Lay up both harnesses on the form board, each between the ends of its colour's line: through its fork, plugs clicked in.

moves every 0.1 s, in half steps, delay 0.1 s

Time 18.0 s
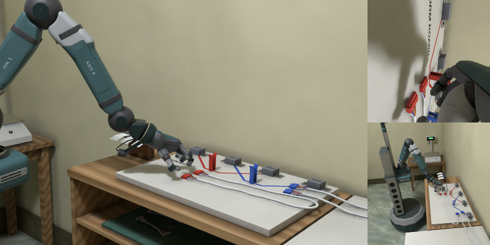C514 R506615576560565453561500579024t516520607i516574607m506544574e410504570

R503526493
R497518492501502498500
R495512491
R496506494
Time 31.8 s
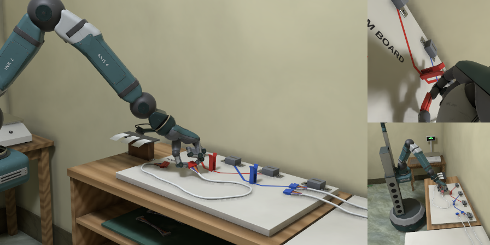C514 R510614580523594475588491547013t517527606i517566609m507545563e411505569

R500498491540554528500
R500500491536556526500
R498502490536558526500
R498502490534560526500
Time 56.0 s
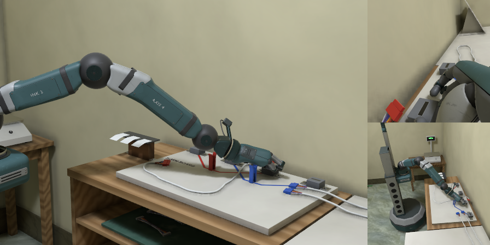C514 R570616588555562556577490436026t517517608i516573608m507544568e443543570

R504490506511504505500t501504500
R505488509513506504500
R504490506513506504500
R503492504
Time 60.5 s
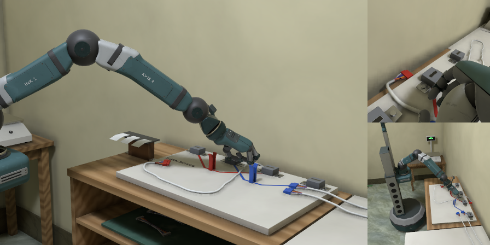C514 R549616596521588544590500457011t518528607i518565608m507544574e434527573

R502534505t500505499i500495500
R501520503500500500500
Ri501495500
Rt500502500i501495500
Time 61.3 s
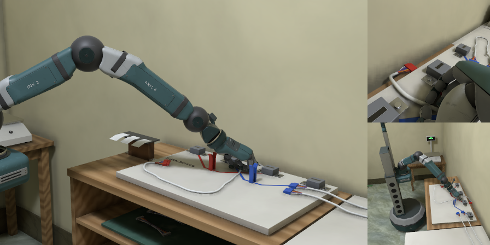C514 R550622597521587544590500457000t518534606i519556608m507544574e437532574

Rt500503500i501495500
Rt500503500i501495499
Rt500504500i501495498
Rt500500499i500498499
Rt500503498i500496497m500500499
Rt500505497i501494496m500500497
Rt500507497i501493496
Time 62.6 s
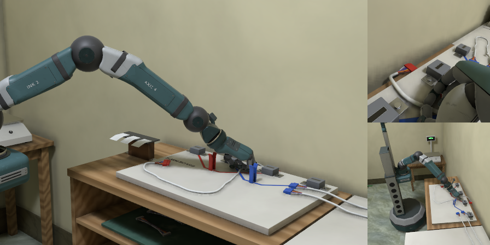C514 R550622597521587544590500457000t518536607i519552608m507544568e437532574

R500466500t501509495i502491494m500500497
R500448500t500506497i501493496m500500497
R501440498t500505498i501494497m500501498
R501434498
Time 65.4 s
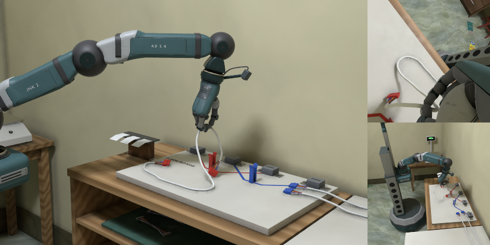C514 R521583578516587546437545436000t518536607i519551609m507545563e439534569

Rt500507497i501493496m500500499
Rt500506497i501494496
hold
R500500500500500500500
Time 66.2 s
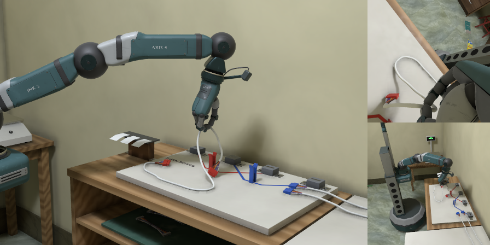C514 R521583578515588546437544437000t518536607i519551609m507545562e440536569

R510498485503496495500
R519494469503494488500
R523492462504494487500
R522494464504492487500
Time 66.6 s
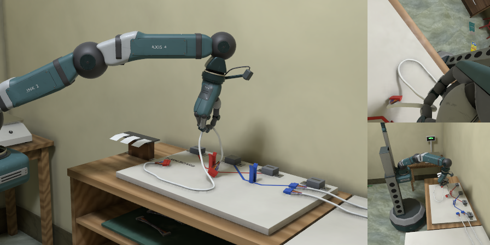C514 R523583575518586547440548436000t518536607i519551609m507545562e439535567

R520496468503492488500
R515498474502492492500
R500508496502494501500
R482520518501494512500
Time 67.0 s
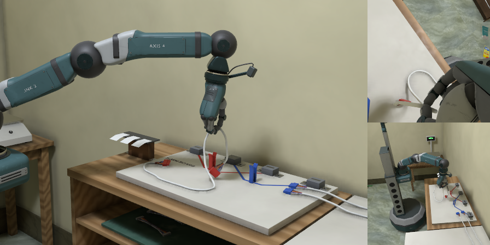C514 R527582568522584550448553433000t518536607i519551609m507545562e439535563

R474528532500494518500
R469530536500492522500
R466532537499494524500
R466536534498494521500
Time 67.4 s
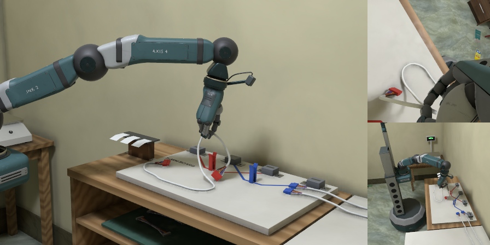C514 R522587573509585551446547431000t518536607i519551609m507545562e441537566

R465538530498496519500
R467540526498496519500
R468542525498496519500
R468544525497496516500
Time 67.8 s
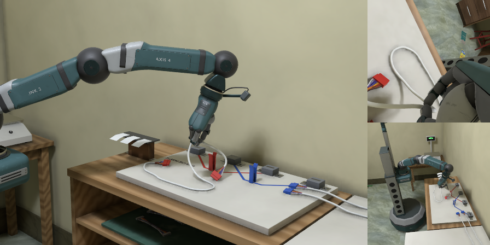C514 R514595580495586550441538429000t518536607i519551609m507545562e442540570

R473544520498498514500
R476542517497498512500
R482544514497500510500
R486542511497500507500
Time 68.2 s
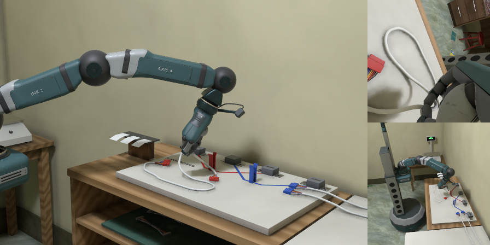C514 R508605585484586548439530427000t518536607i519551609m507545562e442541573

R488542507497500505500
R490542506497500505500
R490540506497500505500
R492538507497500505500
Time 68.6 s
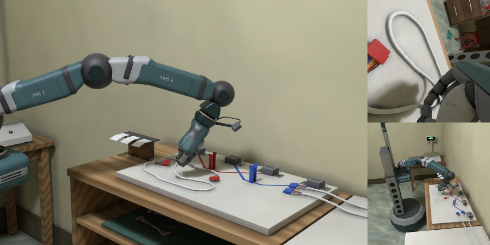C514 R505613586481586547438526426000t518536607i519551609m507545562e443544574

R494524504
R497508501
hold
hold
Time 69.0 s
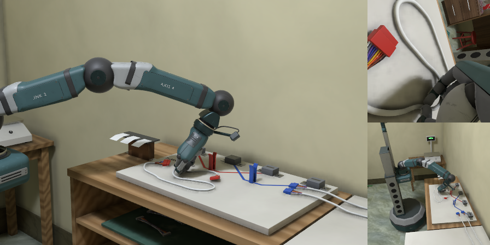C514 R503619587478586546437523426000t518536607i519551609m507545562e444546575

Rm500500501
Rt500502498i500500497m499500502
Rt500495501i499510499m499499504
Rt499489500i498516499m499499510
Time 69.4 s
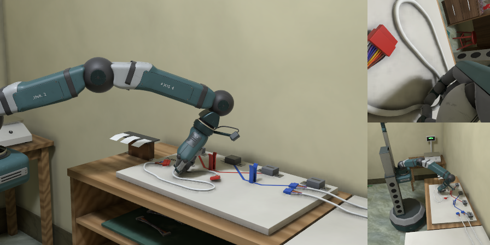C514 R503619587478586546437524426000t518536606i519552608m507545563e444546575

Ri498515501m500499506
Ri499509500
Rm500500504
hold
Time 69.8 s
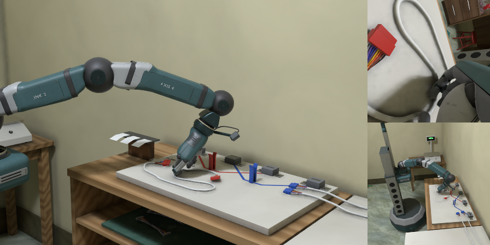C514 R503619587478586546437524426015t517526606i517568608m506544571e444546575

R500496500t499494500i499505500
R500474500501500494500i499505500
R501450498504498487500
R503448493512488479500t500498500
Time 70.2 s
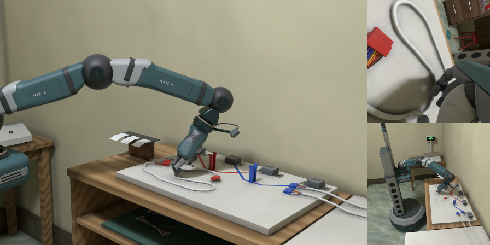C514 R504616587481586547438526426023t516520606i516573608m506544574e443544575

R511462486519476474500
R521478479525460463500
R526486475525450457500
R526490473520444454500
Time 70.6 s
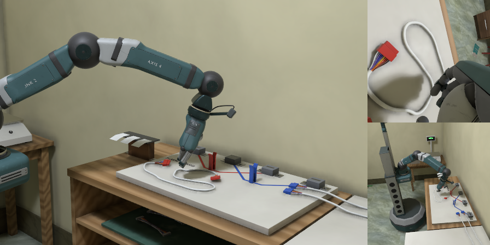C514 R507609585488583555458546422024t516519606i516574608m506544574e436529571

R528492474515440452500
R528494478508438451500
R527496480502438450500
R528500484495438451500
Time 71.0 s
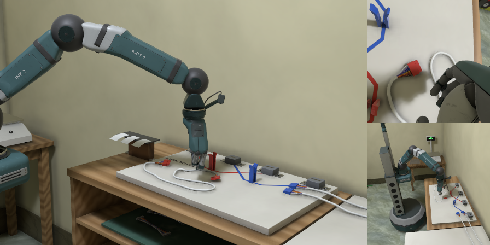C514 R513607579491580559520559422024t516519606i516574608m506544574e427518567

R524504487488438452500
R522508491483440452500
R521512493479442452500
R521514494473444451500
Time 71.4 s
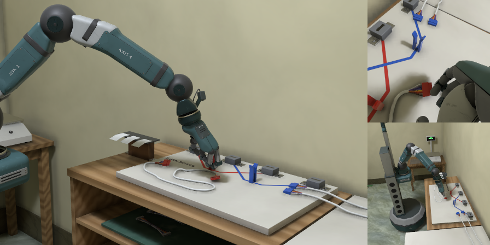C514 R519608576496588547571536439024t516519606i516574608m506544574e420512565

R519514498468446451500
R518516500463448453500
R517516502462454455500
R511510501476474471500
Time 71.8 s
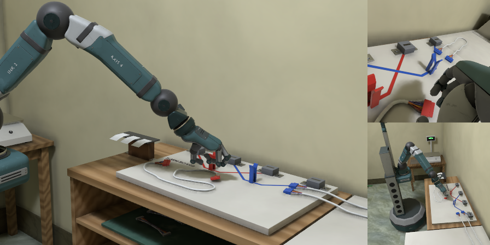C514 R523611575511595528594500465024t516519606i516574608m506544574e418510565

R503504499492492489500
hold
R500500500500500500500
R502502501
R509512495496496500500
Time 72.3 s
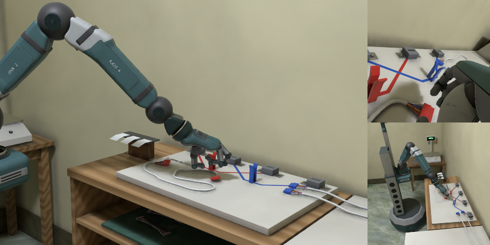C514 R524613574520596519596484478024t516519606i516574608m506544574e419510566

R517524488488492501500
R517530488488492501500
R511528492493494501500
R504522495
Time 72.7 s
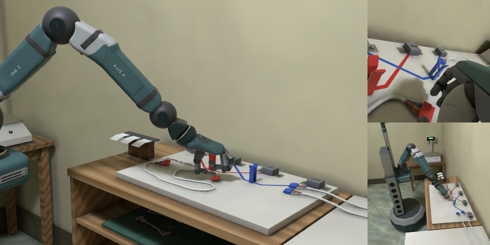C514 R527617572519597514597484483024t516519606i516574608m506544574e422513565

R501516498
R500508500
hold
Rt501504500i501495500
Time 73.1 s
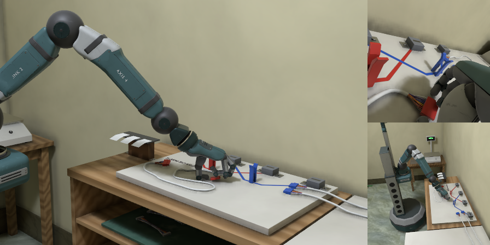C514 R528621572518597513597484484024t516520606i516574608m506544574e424515565

hold
Ri501495500
Rt500503500i500495500
Rt500503500i500495500
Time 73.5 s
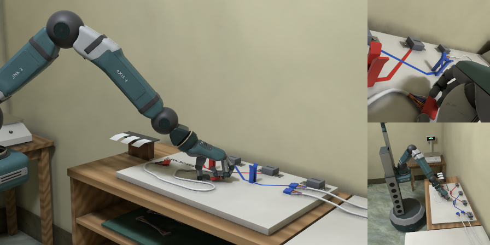C514 R528621572518597513597484484018t517523606i517569608m506544574e424515565

Rt500503500i500495500
Ri500498500
Rt500500499i500498499m500500499
Rt500502499i501496498m500500497
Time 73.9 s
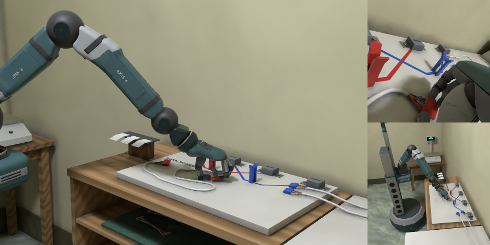C514 R528621572518597513597484484014t517525606i517565608m506544574e424515565

hold
Rt501504499i501495498m500500497
Rm500500497
Rt500503499m500500497
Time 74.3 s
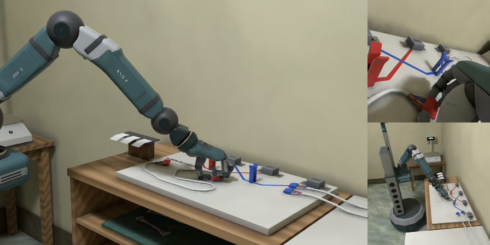C514 R528621572518597513597484484013t517526606i518565608m506544571e425515565

Rm500500497
Rm500500497
R502500501497498501500
R504500500484484510500m500500497
R509498500469468518500
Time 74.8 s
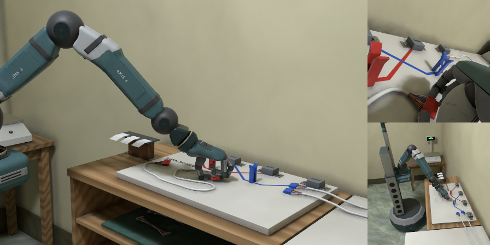C514 R528621572518598513598484485013t518527606i518565608m506544567e425515565

R512498499464460520500
R512498499464456516500m500501498
R511500501464454505500
R509502500464454496500
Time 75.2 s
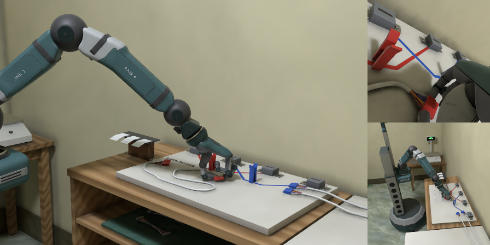C514 R529621571506600494599495510012t518527606i518565608m506544564e427518566

R509502500463454489500
R506504501463454484500
R504504500461456479500
R504504500461460475500
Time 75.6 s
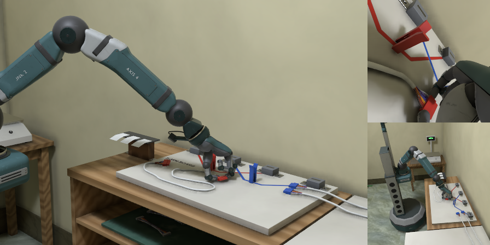C514 R532621570518593468588499548013t518527606i518566608m506545563e428518567

R502502501463462471500
R500502500466468470500
R498502499476480480500
hold
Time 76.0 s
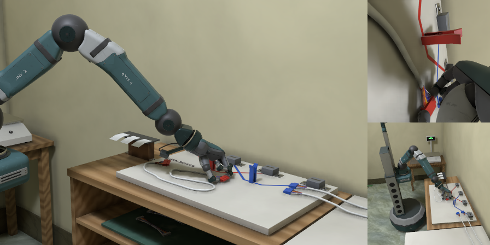C514 R533620570547575453571500570013t518527606i518566608m506545563e427518568

hold
hold
R500502500t499501499
R500504500t499500499i501495498m500500501
R500506500t499499500i501497499m500499503
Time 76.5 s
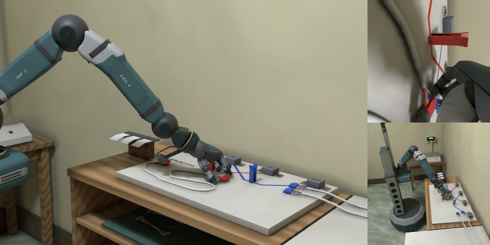C514 R533620570550572452569500572013t518527606i518566608m506545563e427518568

R500508500t499499500i500497499m500499504
Rm500499504
Rm500500504
hold
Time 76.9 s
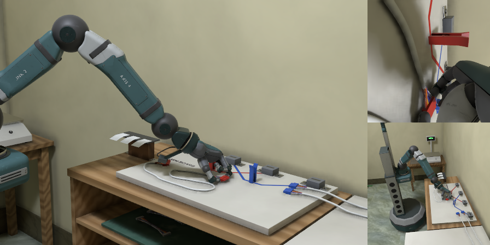C514 R534621570551572452569500572014t517526606i517565607m506543567e427518568

hold
R500504500491492491500t500501500i500497500
R500502500483488481500
R500500500487490485500m500500499
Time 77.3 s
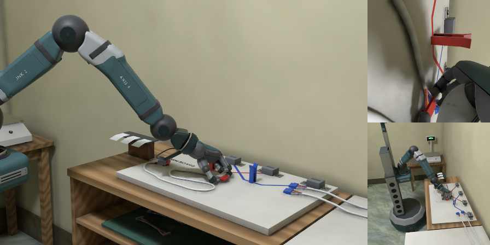C514 R534620570553569451568500574014t517526606i517565607m506544569e427518568

R501500498494496495500
hold
hold
R500492500t500502499i501495498
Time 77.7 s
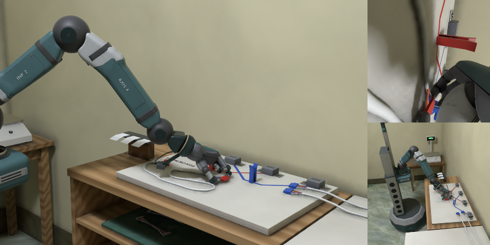C514 R534620570560562450564500577014t517526606i517565608m506544569e427518568

R500484500t501506497i502491496
R500480500t501511496i502488494m500500498
R500478500i502487494m500500497
R502474501t500511496
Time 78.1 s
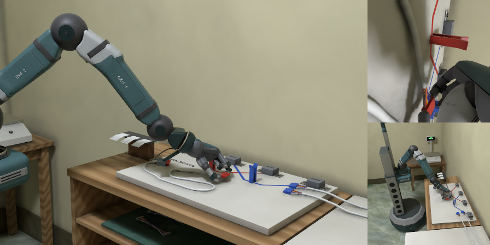C514 R534617569560562450564500577013t517526607i517565608m506544567e426517568

R502470501m500500497
R499480502
hold
Rm500501498
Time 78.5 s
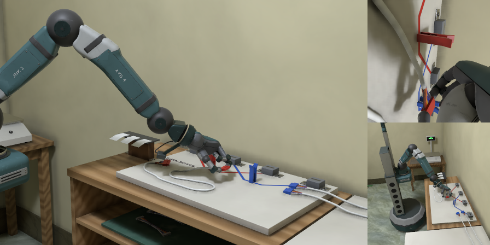C514 R534612570560562450564500577013t517527607i517565608m506544564e424514568

hold
R503492499504502500500
R512458503521512502500
R521422508540524504500
R526412510549530504500
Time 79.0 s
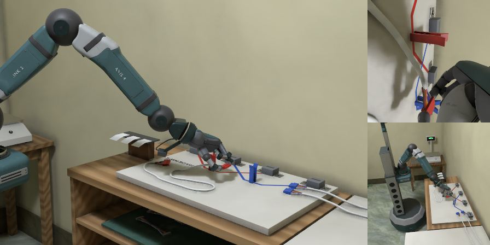C514 R535609570558566451567496574013t517527607i517565608m506545562e422513568

R530420512552530503500
R533440514552530503500
R536458513552530503500t501513494i503485493
R540478515554532504500t501515493i503483491
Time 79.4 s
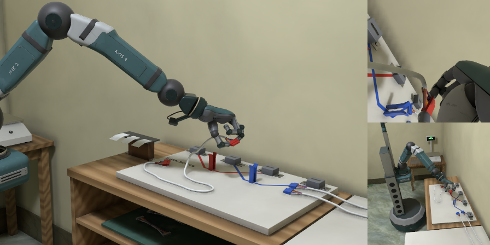C514 R541593573547582468582473551013t517527607i517565608m506545562e419510567

R541492516554532504500t502518492i504481490
R541498516554532504500t502520490i505479488
R541500516554532504500t502523489i505477486
R541500516555532502500t503525487i506475484
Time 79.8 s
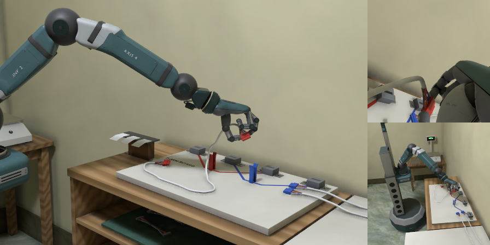C514 R549590577539592493591462517013t517527607i517565609m506545562e423514568

R541502516555532502500
R542502514555532502500t502525486
R540502515552530503500
R538504514550528502500
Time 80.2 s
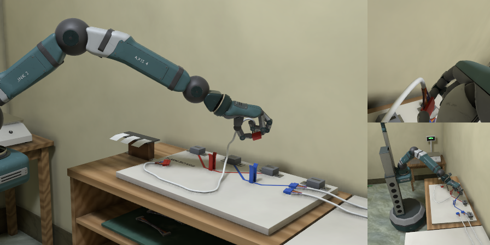C514 R558590581539590522592465479013t517526607i517565609m506545562e430521568

R535508515547528503500
R530518512543524503500
R523528511535520501500
R517536511526514501500
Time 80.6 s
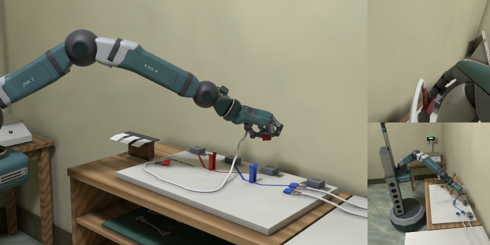C514 R566592585543579543585480452013t517527607i517565609m506545562e435528569

R514544509520510501500
R509550509515508501500
R509552509513508500500
R509552509513508500500
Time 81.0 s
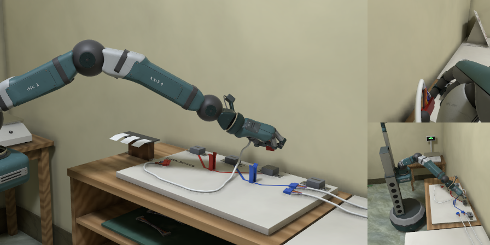C514 R569601588547572552581490442013t517527607i517565609m506545562e439535570

R507548508513506500500
R503530504
R500510500502502501500
hold
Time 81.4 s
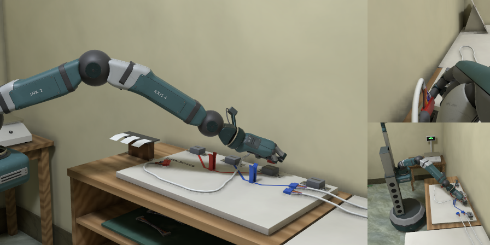C514 R571611590549567556578495438013t517527607i517565609m506545562e442541570

hold
R499506502
R497514501
R497514501
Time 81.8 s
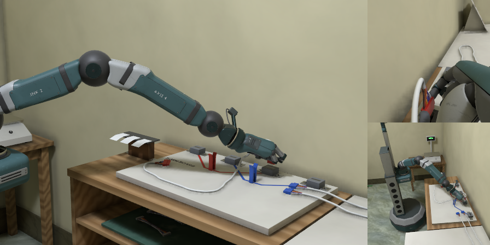C514 R571611590549567556578495437013t517527607i517565609m506545562e442541570

R499510502498500499500
R499508502
R500508500500500500500
hold
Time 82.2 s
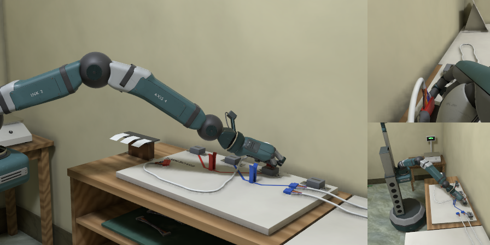C514 R571613590549567556578495438013t517527607i517565609m506545562e443542570

hold
R500506500
R500510500
R498514499
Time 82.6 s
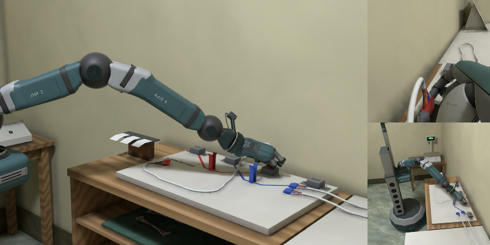C514 R571614590549567556578495438013t518527607i517565609m506545562e443543570

R498520499
R498524499
R498530499
R496536498
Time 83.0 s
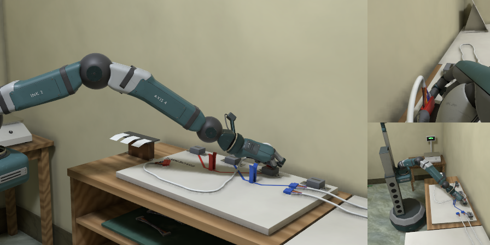C514 R571614590549567556578494438013t518527607i517565609m506545562e443543571

R498538499
R498528499
hold
hold
